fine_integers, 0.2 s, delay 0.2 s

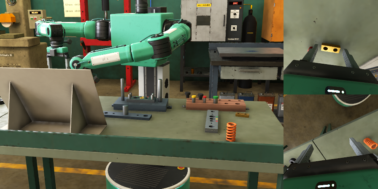R 406 -350 145, 1 0 -100, 0 100 0, 110. L 632 -94 23, 11 -16 -98, 83 56 0, 74. Base. Camera 1781 804 474, -87 -41 -27, -42 91 -2
40561,-34979,14506,0,31357,10,11000,63168,-9384,2283,13952,26205,-1312,7441,0,0,0

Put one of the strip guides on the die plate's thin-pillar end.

40551,-34984,14508,0,31356,11,11000,63151,-9400,1458,13894,26188,-1299,7441,0,-7,-4
